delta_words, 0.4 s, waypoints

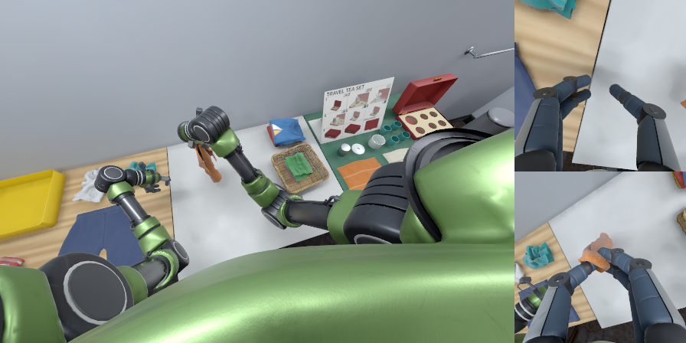R -212 552 390, -10 93 36, 99 14 -8, 0, tips 0 -6 145, 12 5 146, -12 8 147. L -450 774 300, -4 99 14, 90 -3 44, 26, tips 0 22 146, 12 -21 147, -12 -21 147. Base. Camera 1682, 0 90 44, 100 0 0

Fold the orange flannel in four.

R right 0 tipaway 0 open 1t500528482i500478488m500476487 L right 0 open 1t500500500i500500500m500500500 B500500500
